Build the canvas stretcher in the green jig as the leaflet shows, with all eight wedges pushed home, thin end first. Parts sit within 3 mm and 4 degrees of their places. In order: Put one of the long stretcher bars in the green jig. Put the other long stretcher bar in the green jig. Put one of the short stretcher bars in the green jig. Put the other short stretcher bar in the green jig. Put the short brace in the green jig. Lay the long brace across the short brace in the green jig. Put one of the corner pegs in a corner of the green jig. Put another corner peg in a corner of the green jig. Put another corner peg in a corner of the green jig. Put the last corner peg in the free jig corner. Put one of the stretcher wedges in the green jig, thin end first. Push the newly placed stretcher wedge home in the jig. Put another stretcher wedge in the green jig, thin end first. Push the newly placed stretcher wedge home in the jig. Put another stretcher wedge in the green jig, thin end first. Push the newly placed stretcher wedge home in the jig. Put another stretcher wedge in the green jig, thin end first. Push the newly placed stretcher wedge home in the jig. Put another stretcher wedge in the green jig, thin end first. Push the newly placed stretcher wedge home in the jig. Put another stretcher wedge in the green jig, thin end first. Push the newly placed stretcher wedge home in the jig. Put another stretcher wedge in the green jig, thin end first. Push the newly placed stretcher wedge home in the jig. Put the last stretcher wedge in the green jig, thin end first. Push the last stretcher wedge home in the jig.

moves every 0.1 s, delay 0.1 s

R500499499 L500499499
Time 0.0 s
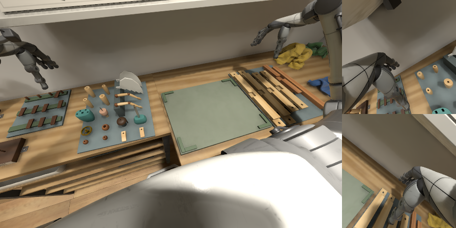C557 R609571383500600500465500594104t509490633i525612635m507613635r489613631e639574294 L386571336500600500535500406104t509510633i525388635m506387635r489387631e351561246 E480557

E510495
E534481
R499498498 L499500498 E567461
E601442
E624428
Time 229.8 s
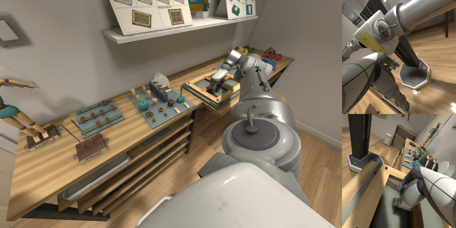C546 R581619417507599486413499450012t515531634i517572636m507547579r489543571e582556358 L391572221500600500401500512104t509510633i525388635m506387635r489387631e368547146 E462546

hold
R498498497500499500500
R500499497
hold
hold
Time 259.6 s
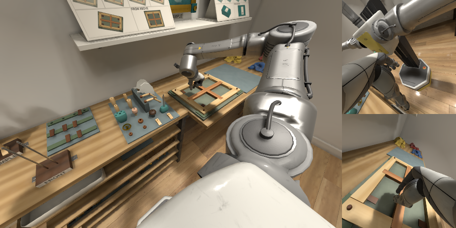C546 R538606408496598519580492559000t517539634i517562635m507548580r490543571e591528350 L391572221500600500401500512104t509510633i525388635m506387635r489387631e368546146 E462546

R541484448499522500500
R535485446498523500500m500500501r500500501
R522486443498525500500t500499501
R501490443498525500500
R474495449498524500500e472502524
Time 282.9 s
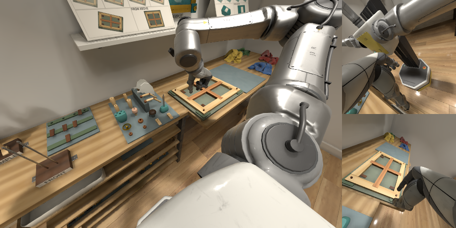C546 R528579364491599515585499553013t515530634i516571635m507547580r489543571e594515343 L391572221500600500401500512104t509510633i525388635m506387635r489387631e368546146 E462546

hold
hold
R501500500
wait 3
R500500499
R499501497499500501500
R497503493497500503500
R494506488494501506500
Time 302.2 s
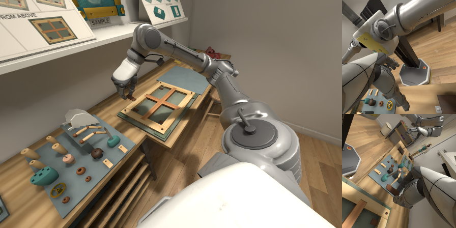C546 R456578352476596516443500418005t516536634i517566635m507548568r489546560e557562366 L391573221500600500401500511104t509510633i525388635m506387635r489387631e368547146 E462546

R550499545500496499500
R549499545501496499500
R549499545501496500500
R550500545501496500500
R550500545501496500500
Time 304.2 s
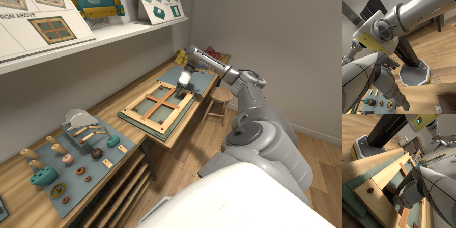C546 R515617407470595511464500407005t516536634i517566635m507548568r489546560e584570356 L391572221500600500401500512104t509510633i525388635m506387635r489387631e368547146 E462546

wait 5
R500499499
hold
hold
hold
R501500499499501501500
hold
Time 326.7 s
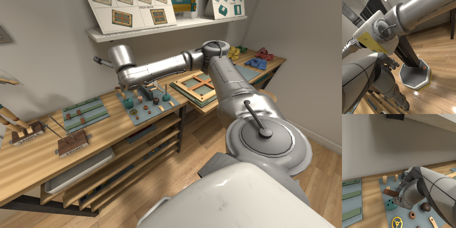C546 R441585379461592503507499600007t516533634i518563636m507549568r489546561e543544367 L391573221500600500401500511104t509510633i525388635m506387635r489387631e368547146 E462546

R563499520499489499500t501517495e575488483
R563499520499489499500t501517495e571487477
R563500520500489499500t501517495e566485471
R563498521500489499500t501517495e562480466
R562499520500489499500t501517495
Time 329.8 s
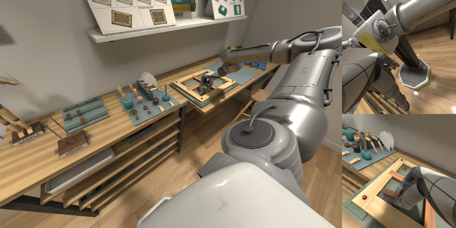C546 R557617417479595478428500569007t515532634i518563635m507548569r489546560e607530338 L391573221500600500401500512104t509510633i525388635m506387635r489387631e368547146 E462546

R499499498500501499500t500509498
R498500498500501499500t500509498
R498500498t501509498
R498499497500501500500t501509498
R498499496t501509498
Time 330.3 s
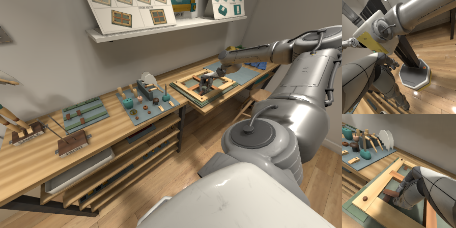C546 R556617417480596479429501571007t515532634i518563635m507548569r489546560e607530337 L391573221500600500401500512104t509510633i525388635m506387635r489387631e368547146 E462546

R498499496t501509498
R497499496t501509498
R497500496t501509498
R496500496t501509498
hold
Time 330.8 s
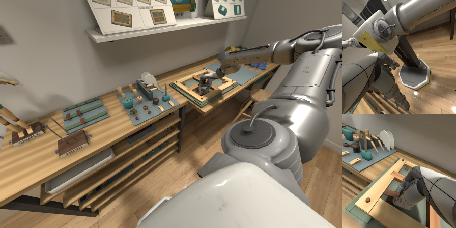C546 R554617415480596479430501571007t516532634i518563635m507548569r489546560e607529337 L391573221500600500401500512104t509510633i525388635m506387635r489387631e368547146 E462546

hold
hold
Rt500504499i500496499
R500499498t500499500i500499500
Ri500501500
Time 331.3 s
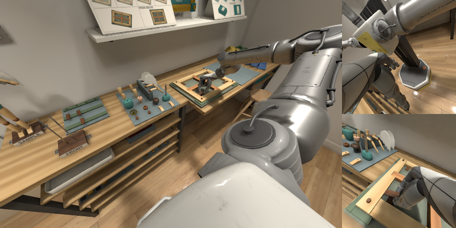C546 R554617415480596479430501571008t515532634i517563636m507548569r489546560e608529337 L391573221500600500401500512104t509510633i525388635m506387635r489387631e368547146 E462546

hold
Rt500499500i500501500
Ri500501500
Rt499496500i499504500
Ri500504500
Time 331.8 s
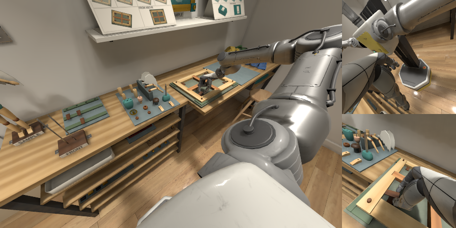C546 R554618415480596479430501571011t515530635i517565636m507548569r489546560e608529336 L391573221500600500401500512104t509510633i525388635m506387635r489387631e368547146 E462546

Rt500499500i500505500m500498503r500498504
Rt500502500i499503500m500497505r500499506
R502499501m500500507r500499506
R505499504t500502500m500501506r500499506
R507499506
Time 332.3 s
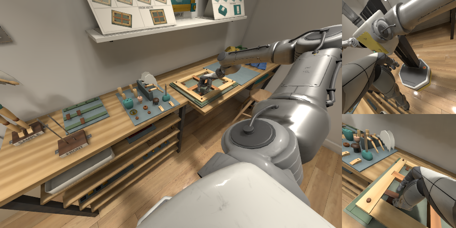C546 R554618415480596479430501571013t515529635i516571636m507546575r489545567e608529337 L391573221500600500401500512104t509510633i525388635m506387635r489387631e368547146 E462546

R507499507m499500502r500499503e495501505
R503499507503500499500m499500502e495499505
R496499506506501498500m500500502
R492500505508501497500
R491500504509501497500
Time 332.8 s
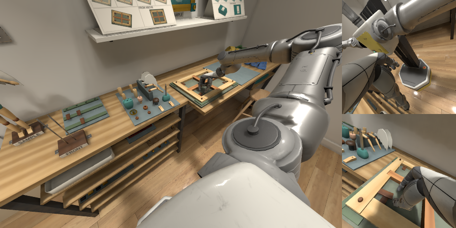C546 R555618419481597484430498571013t515530635i516571636m507546579r489543571e606529338 L391573221500600500401500512104t509510633i525388635m506387635r489387631e368547146 E462546

R493500503508501498500
R496499501
hold
hold
hold
R499498499500500499500
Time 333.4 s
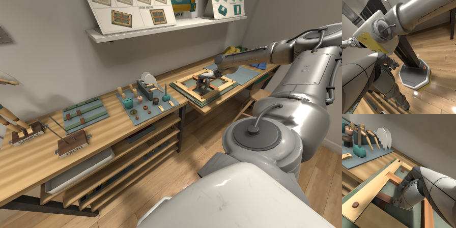C546 R553618421483598492431494572013t515530635i516571636m507546579r489543571e607528337 L391573221500600500401500512104t509510633i525388635m506387635r489387631e368547146 E462546

R498498498499500499500
R497498496
R498498494
R499497493
R499497493
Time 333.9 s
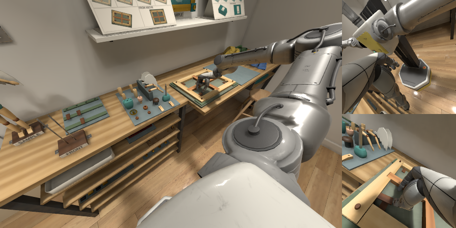C546 R552618420484598491431495572013t515530635i516571636m507546579r489543571e607528337 L391573221500600500401500512104t509510633i525388635m506387635r489387631e368547146 E462546

R498497493
R497498493
R497498495
hold
R499499498
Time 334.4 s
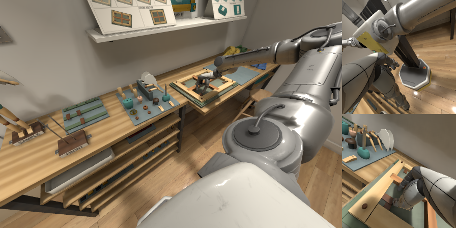C546 R551617417484598491431495572013t515530635i516571636m507546579r489543571e608527335 L391573221500600500401500512104t509510633i525388635m506387635r489387631e368547146 E462546

hold
R500499498t500501499
Rt500502499
R500499499t500501499i500501500
R502498501
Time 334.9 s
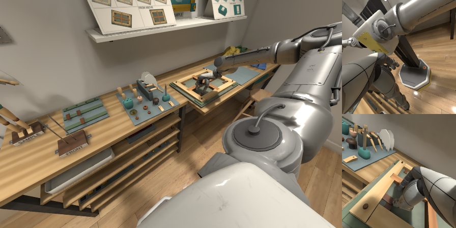C546 R551617417484598491431495572013t515529634i516571636m507546579r489543571e609527335 L391573221500600500401500512104t509510633i525388635m506387635r489387631e368547146 E462546

R504495503
R504487502
R502477500500499500500t500499501
R501463499501497499500
R500452499501495498500
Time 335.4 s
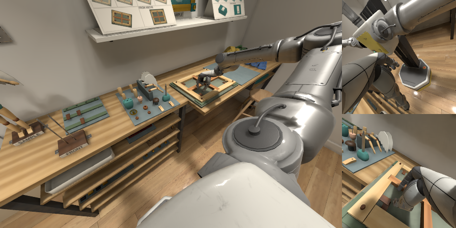C546 R552612418484598491430495571013t515530634i516572636m507547580r489543571e609526333 L391573221500600500401500512104t509510633i525388635m506387635r489387631e368547146 E462546

R500442499501492498500
R497438498501490498500
R485443493502488498500
R469455486502487498500
R454474479502488498500
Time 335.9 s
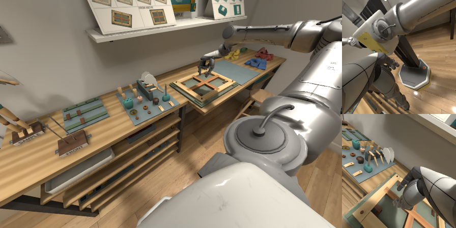C546 R550584417489599492420496560014t515529635i516572636m507547580r489543571e611522329 L391573221500600500401500512104t509510633i525388635m506387635r489387631e368547146 E462546

R444490474502489499500
R440498472502489499500
R440499472502489499500
R440499472502489499500
R440500472502489499500
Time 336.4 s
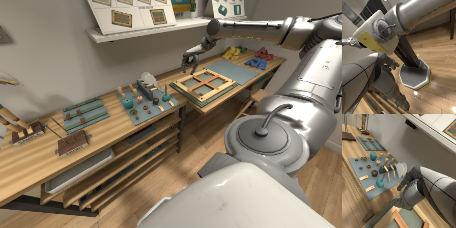C546 R522578405494600495409497542014t515529635i516572636m507547580r489543571e607522334 L391573221500600500401500512104t509510633i525388635m506387635r489387631e368547146 E462546

R440499472503489499500e476504524
R440499472503489500500e472503525
R441499472502489500500e468503526
R441500472502489500500
R440499472503489500500
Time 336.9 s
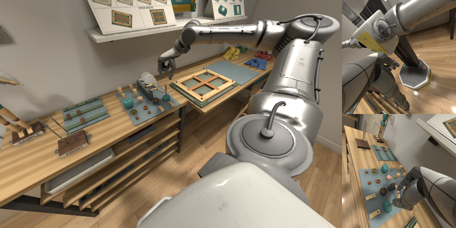C546 R491578391497600498403498523014t515529635i516572636m507547580r489543571e594525347 L391573221500600500401500512104t509510633i525388635m506387635r489387631e368547146 E462546

R441499472503490500500
R441499472503490500500
R441499472503489500500e449504522
R441499472503489500500e447502519
R442499473503489501500e445504516
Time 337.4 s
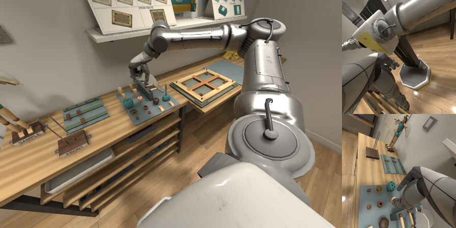C546 R459578376499600503400499504014t515529635i516572636m507547580r489543571e572528359 L391573221500600500401500512104t509510633i525388635m506387635r489387631e368547146 E462546

R442499472503489501500e442505513
R442499473503489501500e441504509
R442499473503490501500e440503505
R442500473503490501500e439504501
R442500473503489501500e438504497
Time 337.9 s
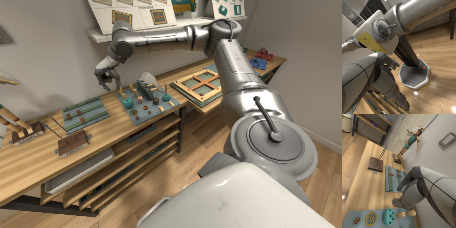C546 R428578362498600507401499484014t515529635i516572636m507547580r489543571e542529365 L391573221500600500401500512104t509510633i525388635m506387635r489387631e368547146 E462546

R442499473503489502500e439505493
R442499473503489502500e438504488
R443500474503489502500
R444508479503488502500
R448519486503488502500
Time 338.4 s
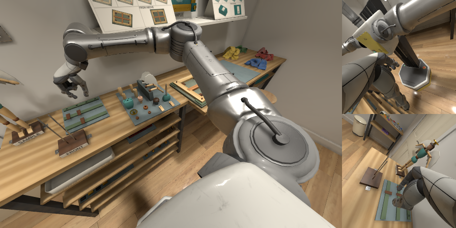C546 R397578348496599512406500465014t515529635i516572636m507547580r489543571e510530360 L391573221500600500401500512104t509510633i525388635m506387635r489387631e369547146 E462546

R462537501503487502500
R476550514504488503500e471535489
R486553520503489503500
R490548519503490502500
R493541515502493502500
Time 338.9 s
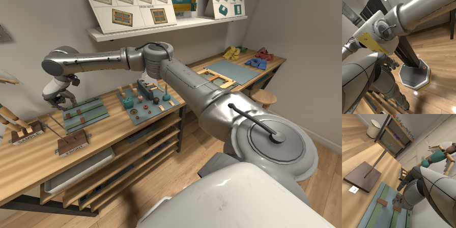C546 R378597349491598515417500445014t515529635i516572636m507547580r489543571e490544352 L391572221500600500401500512104t509510633i525388635m506387635r489387631e369546146 E462546

R495535510502495502500
R499526506
R501518502
R502509500
hold
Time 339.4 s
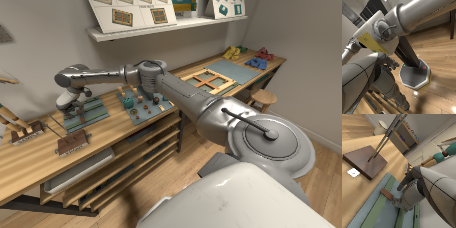C546 R375614354488598516421500438014t515529635i516572636m507547580r489543571e485556349 L391572221500600500401500512104t509510633i525388635m506387635r489387631e369546146 E462546

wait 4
R502498500
hold
R502499500
hold
R502499500
R502499500
R502504500e496501497
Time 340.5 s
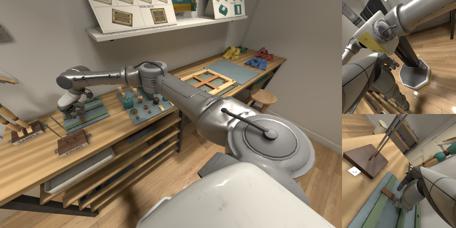C546 R375614354487598517421500438014t515529635i516572636m507547580r489543571e486557350 L391572221500600500401500512104t509510633i525388635m506387635r489387631e369546146 E462546

R503509501e498503498
R503511501
R502511500
R501506500
R502505499
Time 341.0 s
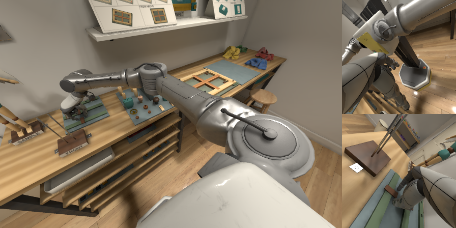C546 R375619354487598517421500438014t515529635i516572636m507547580r489543571e486558349 L391572221500600500401500511104t509510633i525388635m506387635r489387631e369546146 E462546

R502502500
hold
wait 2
Rt501505500i500495500
Rt501506500i500494500
Rt501506500i501494500
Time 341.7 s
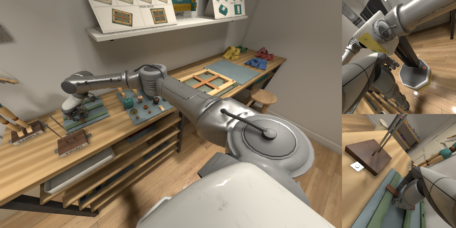C546 R375620354487598517421500438012t515530635i516571636m507547580r489543571e486559349 L391572221500600500401500512104t509510633i525388635m506387635r489387631e369546146 E462546

Rt501505500i501493500
Rt500504499i500495499
Rt501510497i502489496m500500498r500500498
Rt502517494i503484493m500500496r500500497
Rt502518494i503483494r500500497
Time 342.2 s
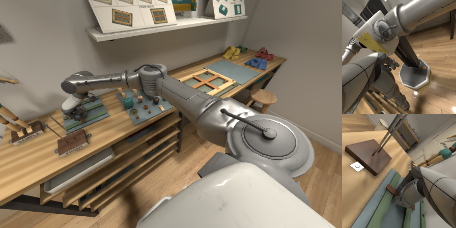C546 R375620354487598517421500438006t516534635i517565636m507547579r489543570e486559349 L391572221500600500401500512104t509510633i525388635m506387635r489387631e369546146 E462546

R501498499t502519494m500500497r500500497
R501496499t502518494m500500497r500500497
R502493499t502518494i503482494m500500497r500500497
R502490500t502518494m500500497r500501497
R502485500t502517494m500500497r500501497
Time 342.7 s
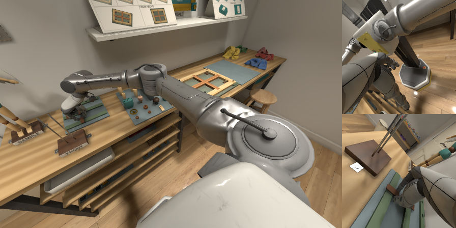C546 R375619354487598517421500438004t516536634i518565636m507547574r489543565e486558349 L391572221500600500401500512104t509510633i525388635m506387635r489387631e369546146 E462546

R501478499t502517494m500500497r500501497
R503469496500502500500t502517494m500500497r500501498
R507459492500504500500t502517494m500501498e508473507
R512451487500507500500t502517494m500501498r500502499
R515443482501510501500
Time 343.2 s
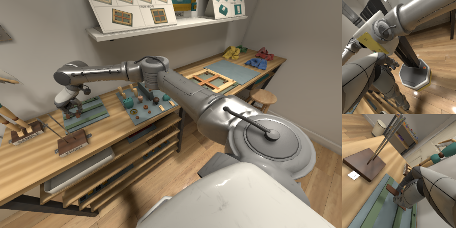C546 R376607353488598517420500441004t516536634i518565636m507547569r489545561e488551351 L391572221500600500401500512104t509510633i525388635m506387635r489387631e369546146 E462546

R520443481501512501500
R526443485501514500500
R536456499500515500500
R546475518500514500500e545480515
R553492532500513500500e550489516
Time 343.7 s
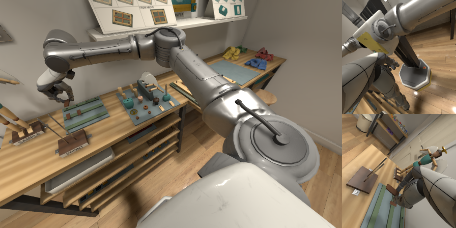C546 R388579347491597522408500460005t516536634i518565636m507548568r489547560e503532358 L391573221500600500401500512104t509510633i525388635m506387635r489387631e369547146 E462546

R555499537500513500500e552494514
R555500538501513500500
R555500537501513499500
R555500537501513499500
R554500538501513499500
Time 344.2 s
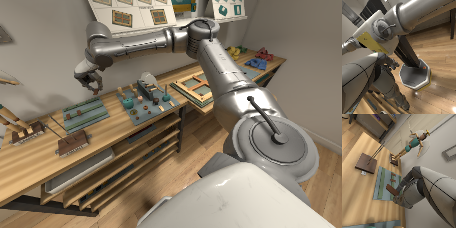C546 R415578364495597525401500483005t516536634i518565636m507548568r489547560e530528364 L391573221500600500401500511104t509510633i525388635m506387635r489387631e369547146 E462546

R555500538501513499500e547498499
R554499538501513500500e546496496
R554499537501513500500e544497494
R554500537501513499500e542498492
R554500537501513499500
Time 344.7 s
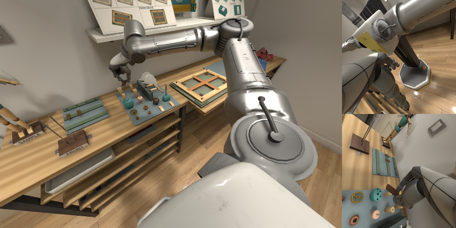C546 R443578384501596527400500506005t516536634i518565636m507548568r489547560e556528363 L391573221500600500401500511104t509510633i525388635m506387635r489387631e368547146 E462546

R554500537501513499500
R553499537501512499500
R554499537501512499500t504517495m500501500
R554499537501513499500
R553499536501513499500t505517495e525498488
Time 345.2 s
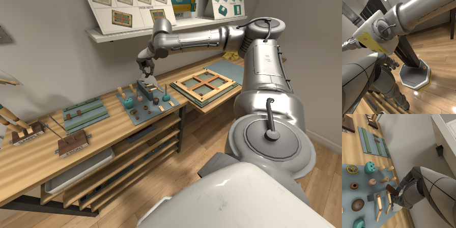C546 R471578404508596527404500529005t516536634i518565636m507548568r489547560e576527358 L391573221500600500401500511104t509510633i525388635m506387635r489387631e368547146 E462546

R553499536502513499500t505517494i501482493e522496488
R553499536502513499500t505517494
R553499537501513500500t505517495
R553499537501513500500t505517495i503483494
R553499537502513499500t505518495
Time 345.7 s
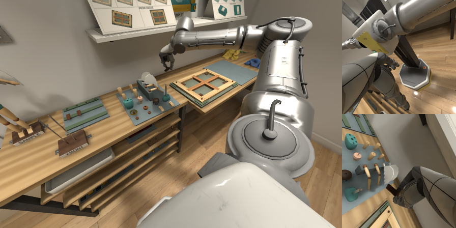C546 R499578424515596526414500550005t516535634i517565636m507549568r489547560e588526351 L391573221500600500401500511104t509510633i525388635m506387635r489387631e368547146 E462546

R553499537502513499500t505518494
R551503535501513499500t505518494
R550509534501515499500t505518495e501503500
R539525527501516498500t505517495e497506503
R520545515502515498500t505518495
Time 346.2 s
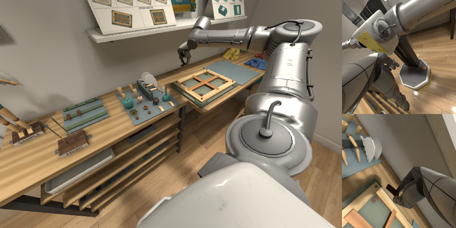C546 R527580443522595522428500570005t516535634i517565636m507549568r489547560e592528349 L391573221500600500401500512104t509510633i525388635m506387635r489387631e368547146 E462546

R506557505502514498500t505518494
R499557500502513499500t505518494
R499549498501510499500t505518494
R499541498501506499500t505518494
R500531499501503500500t505517494
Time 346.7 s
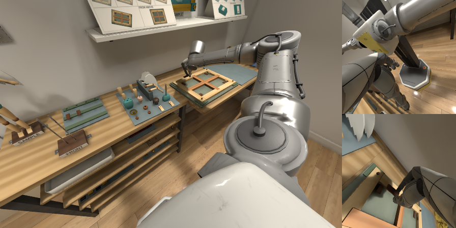C546 R532605447529594517447501585005t516536634i517565636m507549568r489547560e589536353 L391573221500600500401500511104t509510633i525388635m506387635r489387631e368547146 E462546

R499522499t506517494
R500513499t506517495
R500505498500500500500t505517495
Rt506517495
Rt506518494
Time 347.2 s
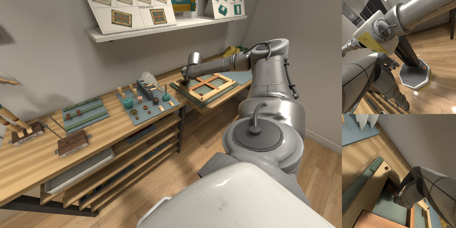C546 R532616447530594517450500586005t516535634i517565636m507549568r489547560e588541354 L391573221500600500401500512104t509510633i525388635m506387635r489387631e368547146 E462546

R500499499t506518494
Rt506518494
Rt506518495
R499499499t506517495
Rt506518495
R499499499t506518494
Rt506518494
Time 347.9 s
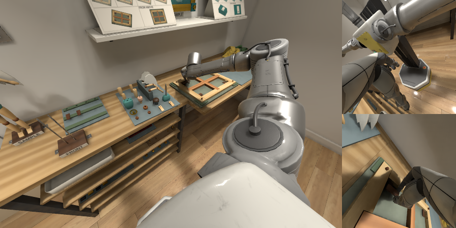C546 R532616447530594517450500586005t516535634i517565636m507549568r489547560e588541354 L391573221500600500401500512104t509510633i525388635m506387635r489387631e368547146 E462546

Rt506518494
Rt506517494
R500499498501500500500t506517494
R499500498502500500500t506517495
R499500497503500500500t506517495
R499500497t506517495
R500500498502500499500t506518494
